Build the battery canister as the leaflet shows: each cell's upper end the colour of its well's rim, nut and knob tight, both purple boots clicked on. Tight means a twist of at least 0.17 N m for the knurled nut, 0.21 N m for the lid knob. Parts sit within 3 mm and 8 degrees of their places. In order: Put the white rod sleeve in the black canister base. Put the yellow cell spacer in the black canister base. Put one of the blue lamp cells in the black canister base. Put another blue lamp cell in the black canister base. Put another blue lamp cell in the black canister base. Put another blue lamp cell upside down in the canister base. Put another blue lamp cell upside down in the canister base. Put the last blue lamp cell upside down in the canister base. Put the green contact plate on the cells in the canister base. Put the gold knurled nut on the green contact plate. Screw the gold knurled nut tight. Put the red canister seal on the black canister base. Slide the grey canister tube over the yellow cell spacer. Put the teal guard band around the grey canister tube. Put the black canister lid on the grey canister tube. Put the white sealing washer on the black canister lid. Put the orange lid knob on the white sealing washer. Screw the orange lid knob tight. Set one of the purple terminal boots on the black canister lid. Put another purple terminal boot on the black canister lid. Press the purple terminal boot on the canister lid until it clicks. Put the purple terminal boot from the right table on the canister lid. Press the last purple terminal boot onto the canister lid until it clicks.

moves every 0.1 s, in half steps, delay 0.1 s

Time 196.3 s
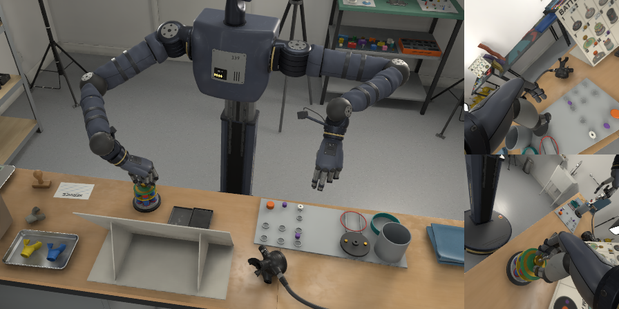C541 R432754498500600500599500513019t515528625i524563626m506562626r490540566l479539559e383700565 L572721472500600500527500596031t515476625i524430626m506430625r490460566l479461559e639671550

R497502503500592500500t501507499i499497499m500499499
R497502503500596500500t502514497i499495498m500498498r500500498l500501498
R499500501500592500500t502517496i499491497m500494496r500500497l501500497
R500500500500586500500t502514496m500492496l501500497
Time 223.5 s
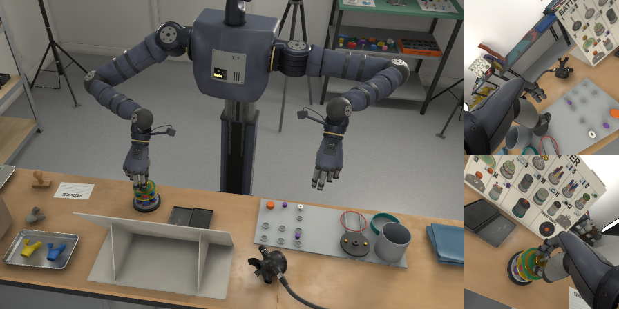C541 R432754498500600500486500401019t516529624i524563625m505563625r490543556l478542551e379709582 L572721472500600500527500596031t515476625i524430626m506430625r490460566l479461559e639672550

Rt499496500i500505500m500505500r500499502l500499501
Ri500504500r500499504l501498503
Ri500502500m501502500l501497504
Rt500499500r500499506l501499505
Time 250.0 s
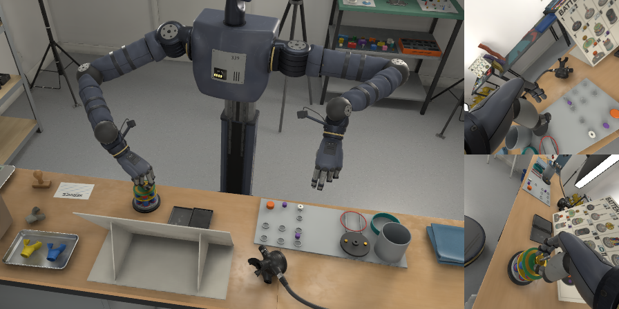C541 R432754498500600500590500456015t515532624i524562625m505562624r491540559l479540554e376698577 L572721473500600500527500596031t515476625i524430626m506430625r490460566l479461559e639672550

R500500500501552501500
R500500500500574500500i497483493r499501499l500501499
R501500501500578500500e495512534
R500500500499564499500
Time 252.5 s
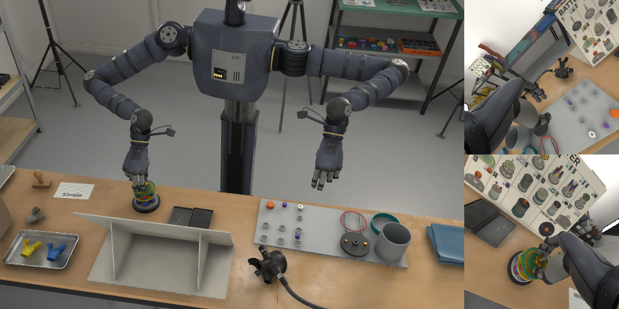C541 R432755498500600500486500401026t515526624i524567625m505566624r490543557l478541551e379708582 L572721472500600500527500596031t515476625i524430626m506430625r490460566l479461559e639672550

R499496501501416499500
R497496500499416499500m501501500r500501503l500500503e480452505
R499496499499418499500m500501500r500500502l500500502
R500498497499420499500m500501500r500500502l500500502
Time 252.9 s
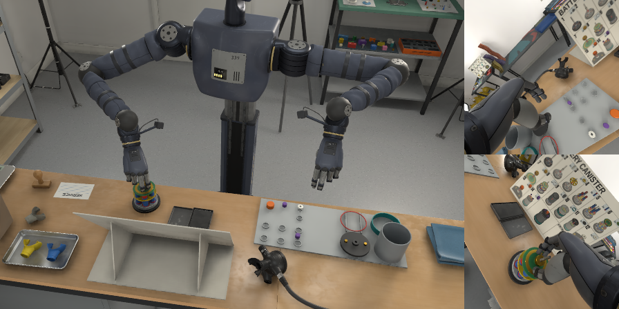C541 R432754498500600501540501408027t515525624i524568625m506568624r490541563l479540557e375700585 L572721473500600500527500596031t515476625i524430626m506430625r490460566l479461559e639672550

R501500499500422500500m500500501r500499502
R500498500500418500500
R500498500501408499500r500499501
R500500500501402499500
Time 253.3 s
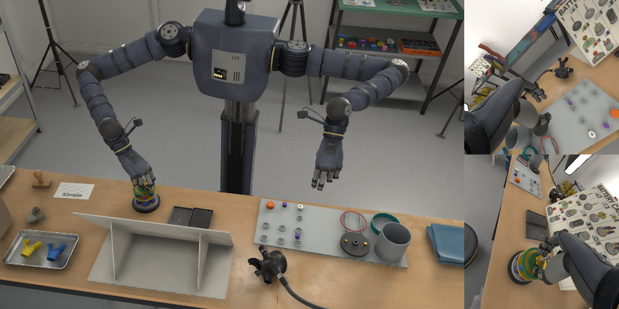C541 R431754498499600500586501448028t515525624i524568625m506568625r490541565l479539559e376698579 L572721472500600500527500596031t515476625i524430626m506430625r490460566l479461559e639672550

R501500499499402499500
R503500500500424500500
R500498500501464501500
hold
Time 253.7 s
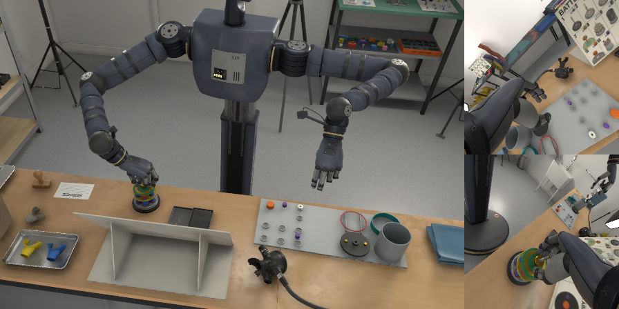C541 R432754498500600500599500514027t515525624i524568625m506568625r490540566l479540559e383700565 L572721472500600500527500596031t515476625i524430626m506430625r490460566l479461559e639672550

R500500503500500500500
Rt500504500i500496500m500495500
hold
Ri500496500m500494499
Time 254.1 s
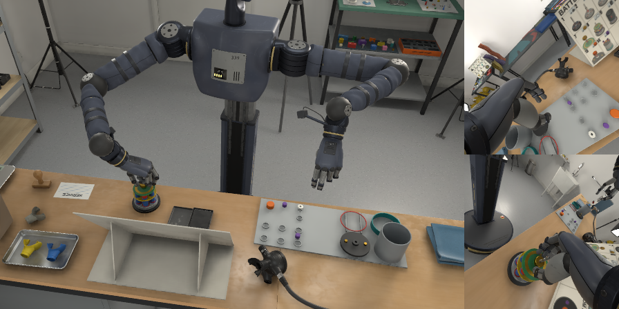C541 R432754498500600500599500517026t515526624i524567625m506567626r490540566l479540559e383700564 L572721473500600500527500596031t515476625i524430626m506430625r490460566l479461559e639672550

Rt500499500i500496500m500494499
Ri500496500m500499500
Ri500496500
R497502500500518500500i500495500m500501500
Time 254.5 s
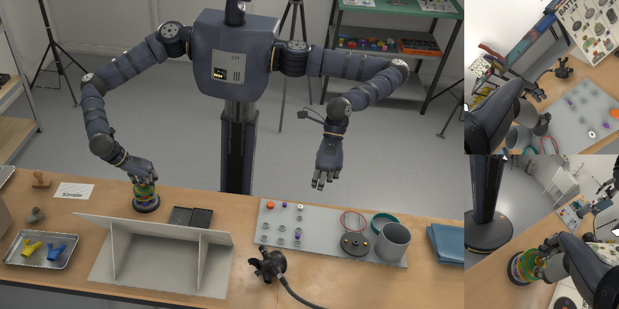C541 R432754498500600500599500517020t515526624i524562625m506562625r490540566l479540559e383700564 L572721472500600500527500596031t515476625i524430626m506430625r490460566l479461559e639672550

R499504499500552500500t501507498i499497499m500496498
R499504501500574500500t502519495i498492497m499490496r500500498l500500498e468490558
R497502503500580500500t503530489i497487494m499485493r500500497
R499502501500562500500t504534486i497483493m499484492l501500497
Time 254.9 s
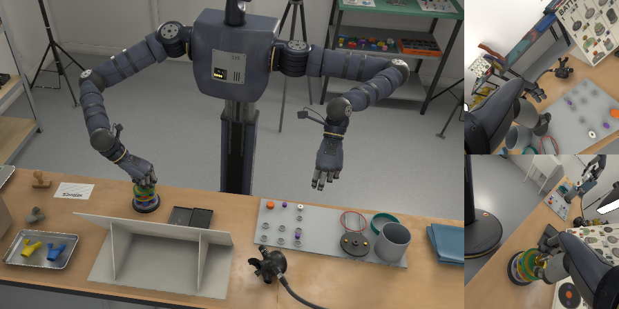C541 R432754498500600500599500484018t515528624i524561625m506561625r490540566l479540559e379700571 L572721472500600500527500596031t515476625i524430626m506430625r490460566l479461559e639672550

R500502500499530499500t503532486r500500497
Rt503532486i497482493m499483492r500500497l501501498
R500500500t502525490i497486494m500486494r500500497l500500498
Rt501522492i497487495m500488495r500500497l500500498
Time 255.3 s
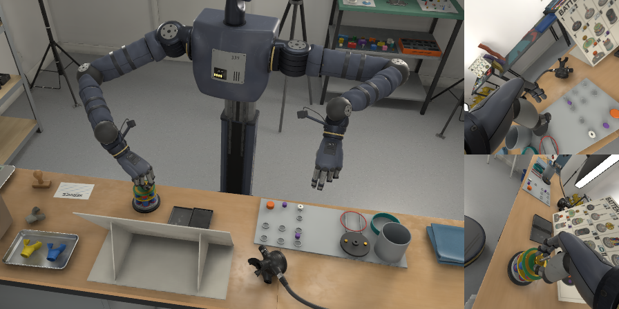C541 R432754498500600500590500456015t516531623i525560625m505561625r490540562l479540556e376698577 L572721472500600500527500596031t515476625i524430626m506430625r490460566l479461559e639672550

Rm501488495r500500497l500500498
Ri497488496l500501498
R500502500501520501500
R500502500501552501500r500501498l500501498
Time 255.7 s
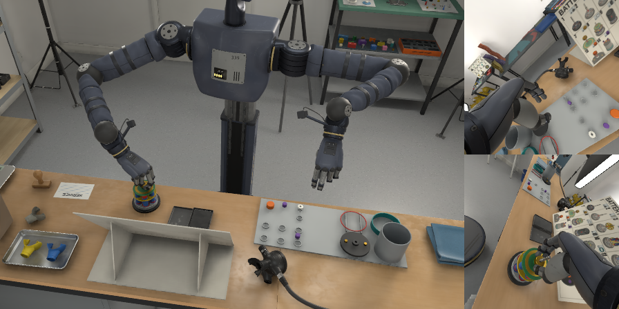C541 R432754498500600500590500456015t515530624i524560625m506561625r491540558l479540553e376698577 L572721472500600500527500596031t515476625i524430626m506430625r490460566l479461559e639672550

R499502501500572500500
R499502501500578500500t502526491i498485495m500486494l500501499e494510532
R499500499500564500500t502531487i497483493m500484492r499502499
R499500499499534501500t503532486i497482493m499483492
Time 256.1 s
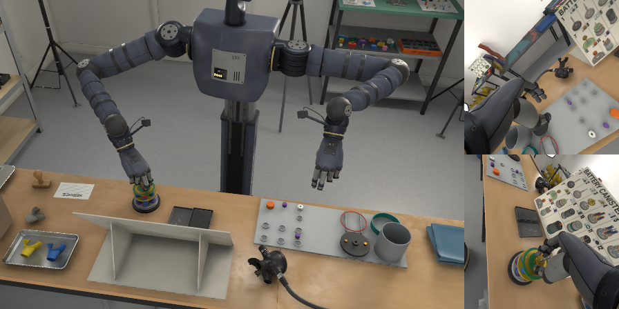C541 R432754498500600501559500420015t515530624i524560625m506561625r491541557l478541551e375698583 L572721473500600500527500596031t515476625i524430626m506430625r490460566l479461559e639672550

Rt503533486i496483493
R499502499500500500500t503527490i497487495m499486494r500501499l500500499
Rt502524491i497488495m501487494
R497500500t502528489i497486494m501486493
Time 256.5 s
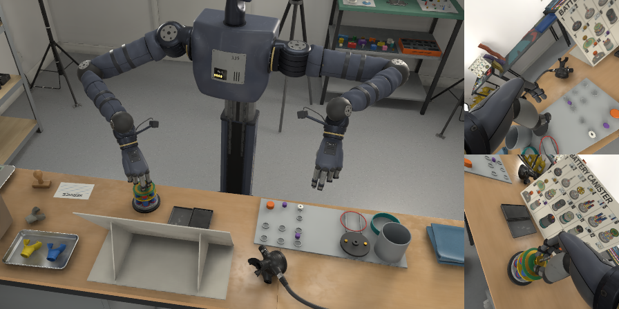C541 R432754498500600500547500412015t515530624i524560625m504560625r490542556l478542551e375699585 L572721472500600500527500596031t515476625i524430626m506430625r490460566l479461559e639672550

Rt502528489
Rt501523492i498488496m500488495
R499496501t502527490i498486495m500487494
R499494501t502530488i497485494m499485493
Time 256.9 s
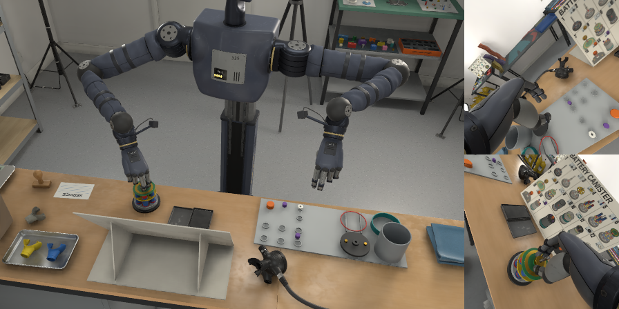C541 R432754498500600500547500412015t515530624i524560625m506560625r490543555l478542550e375699585 L572721472500600500527500596031t515476625i524430626m506430625r490460566l479461559e639672550

R500492500t501524491i497488495m499487494
R500492500t501523492
Rt502526490i498486495m500486493
Rt501523492i498488496m500488494
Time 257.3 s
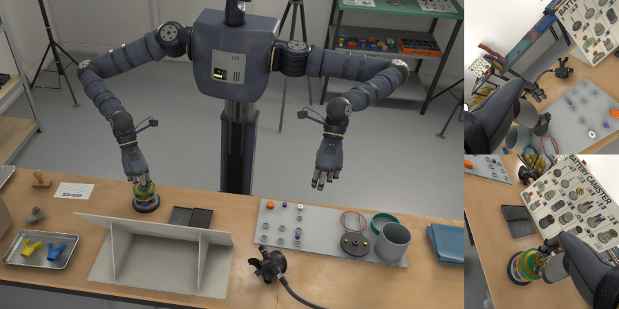C541 R432753498500600500547500412016t515530624i524560625m506561625r490543555l478542550e375699585 L572721472500600500527500596031t515476625i524430626m506430625r490460566l479461559e639672550

hold
hold
hold
hold
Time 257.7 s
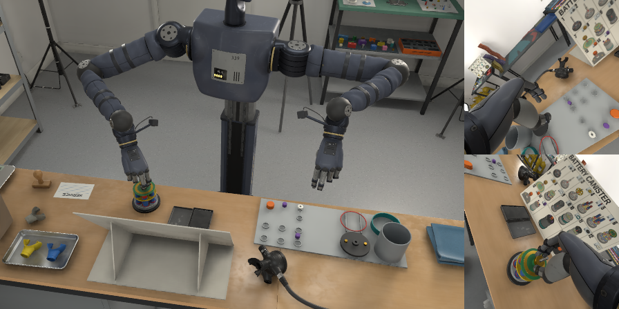C541 R432753498500600500547500412016t515530624i524560625m507561625r490543555l478542550e375699585 L572721472500600500527500596031t515476625i524430626m506430625r490460566l479461559e639672550

hold
R499498501
R499494501
hold
Rm499487494l500500501
R500502500
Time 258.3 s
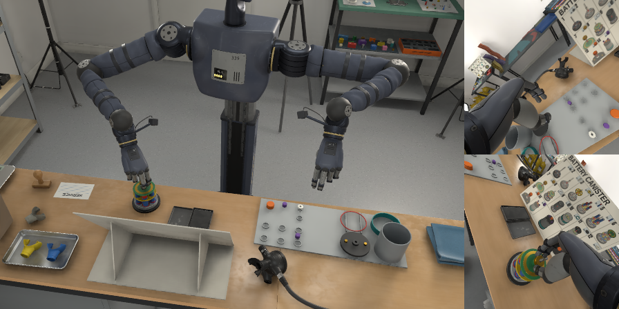C541 R432752498500600500547500412016t515530624i524560625m507561625r490543555l478542550e374699585 L572721472500600500527500596031t515476625i524430626m506430625r490460566l479461559e639672550

R500504500
R499506501
hold
R500504500
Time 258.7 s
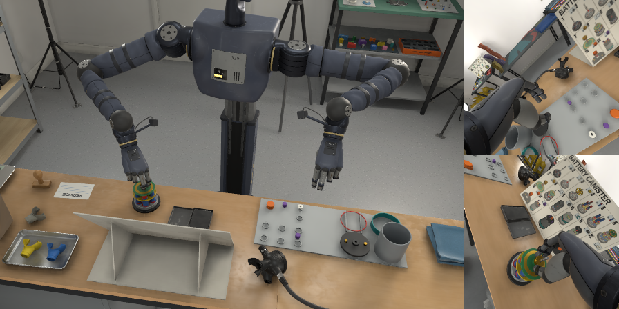C541 R432753498500600500547500412016t515530624i524560625m506561625r490543555l478542551e375699585 L572721472500600500527500596031t515476625i524430626m506430625r490460566l479461559e639672550

R500506500
hold
hold
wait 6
R499486501t501521493i498489496m499488494
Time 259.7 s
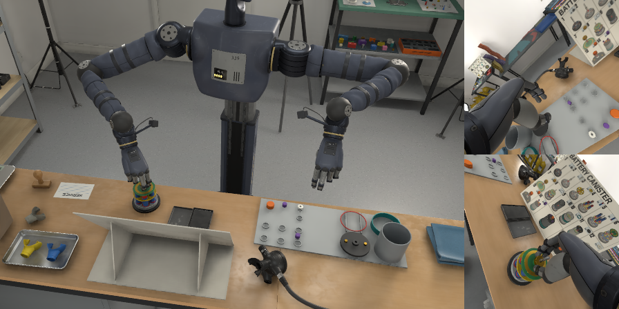C541 R432754498500600500547500412016t515530624i524560625m506561625r490543555l478542551e375699585 L572721472500600500527500596031t515476625i524430626m506430625r490460566l479461559e639672550

R499470501t501519494i498491497m499489495
R499464499t500517495i498492497m500490495
R499464499t500515496m500491496
R499464501t500515496i498493498
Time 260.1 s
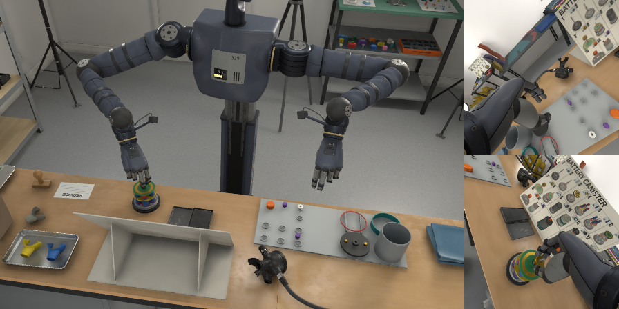C541 R432749498500600500547500412016t515529624i524560625m506561625r490543555l478542551e374698584 L572721472500600500527500596031t515476625i524430626m506430625r490460566l479461559e639672550

R501464501t500515496m500492497
R513460499500498500500t500516495m500491496
R531460496500494500500t500514496i499494498m500493497
R563486492500490500500t500513496
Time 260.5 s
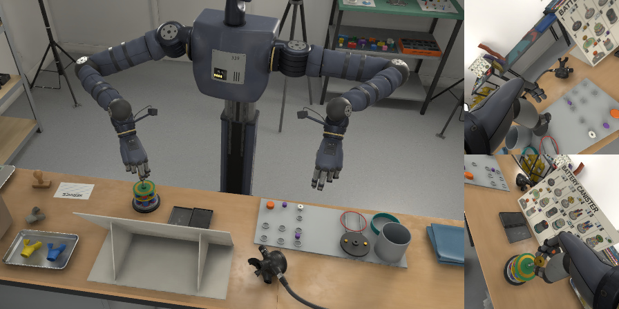C541 R433740498500600500548500412016t515529624i524560625m506561625r490543555l478542551e374695583 L572721472500600500527500596031t515476625i524430626m506430625r490460566l479461559e639672550

R591518488500486500500
R603532486500484500500
R601534487500484500500
R600532489500484500500
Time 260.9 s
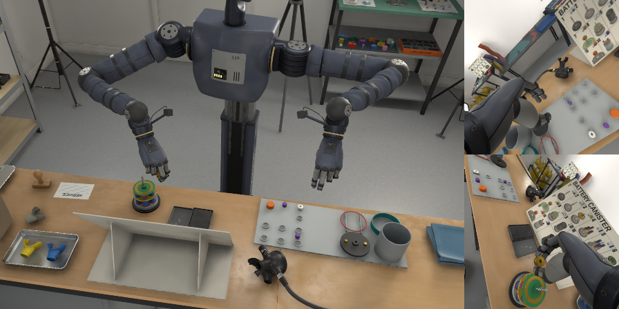C541 R450742495500600500556500417017t514529624i524560625m506561625r490543555l478542551e380701571 L572721472500600500527500596031t515476625i524430626m506430625r490460566l479461559e639672550

R601532490500484500500e553530436
R600532489500484500500
R601532487499484499500t501516495m500491496
R603532489499484499500t501518495i498492498m499490496
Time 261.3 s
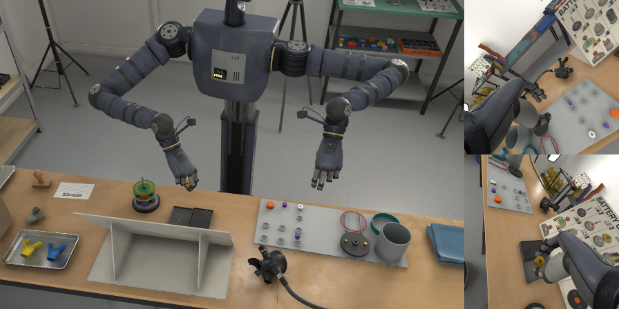C541 R473749492500600501566501425017t514529624i524560625m506561625r490543555l478542551e392709557 L572721472500600500527500596031t515476625i524430626m506430625r490460566l479461559e639672550

R601532490500484500500t501519494i498492497m499490495
R600530489499484501500
R600534489497484500500
R593542490499484499500
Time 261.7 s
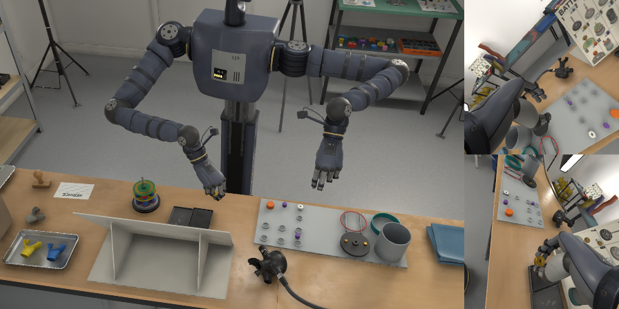C541 R496757489499600501575501434016t514529624i524560625m505561625r490543555l478542551e408715545 L572721472500600500527500596031t515476625i524430626m506430625r490460566l479461559e639672550

R578552492499486499500
R546560494499492499500
R514562498e519518507
R499550501
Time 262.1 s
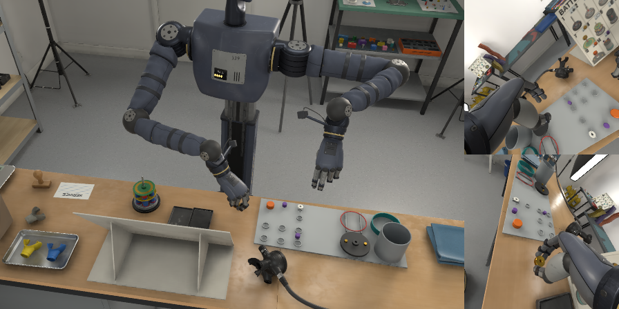C541 R513768487500600500581500442016t514529624i524560625m505561625r490543555l478542551e423720540 L573721472500600500527500596031t515476625i524430626m506430625r490460566l479461559e639672550

R499530501t501514496i499494498m500493497
R499516501t500505499i500498499m500497499
Rt500499500i500501500m500501500
Rt500498500i500502500m500502500
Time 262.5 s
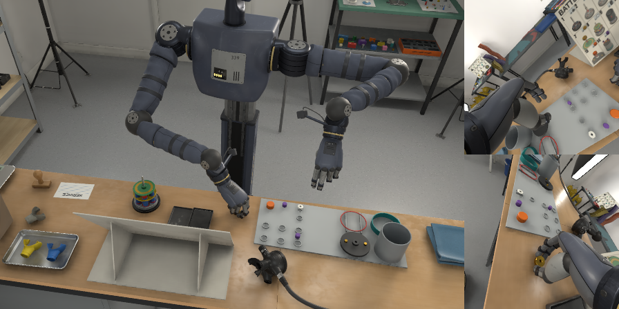C541 R513776487500600500581500442017t515529624i524561625m505561625r490543555l478542551e424722542 L572721472500600500527500596031t515476625i524430626m506430625r490460566l479461559e639672550

Rt500497500i500503500m500503500
Rt500496500i500504500m500504500
Rt500493500i500509500m500507500r500499504l501498503
Rt500493500i499509500m501506500l500499503
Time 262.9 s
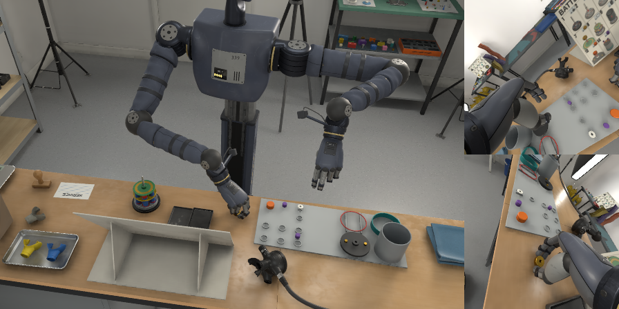C541 R513776487500600500581500441022t515527624i524564625m505565625r490543555l478542551e424722542 L572721472500600500527500596031t515476625i524430626m506430625r490460566l479461559e639672550

Rt500494500i499508500r500498507l501498505
Ri500505500m501501500r500499503l500499503
Rt501500501i500502501r500499506l501499505
Rt501507500i500498500m500498500
